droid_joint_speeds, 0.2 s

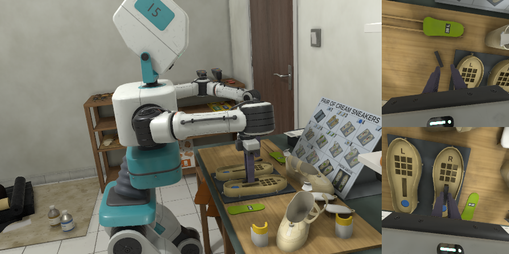R joints 95 25 -103 109 -90 78 -97, 391 -64 70, 0 0 -100, 1 -100 0, 12. L joints 87 37 -94 95 88 -85 74, 484 170 71, -1 0 -100, 28 -96 0, 34. Torso joints 257. Base. Camera 83 -1160 635, 9 95 -29, 99 -12 -10

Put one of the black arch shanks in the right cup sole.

[-0.01, -0.01, -0.01, -0.03, 0.01, 0.01, -0.03, 0.93, -0.12, 0.09, -0.01, -0.24, -0.09, 0.09, 0.36, 0.74, 0.000, 0.000, 0.000, 0.00]
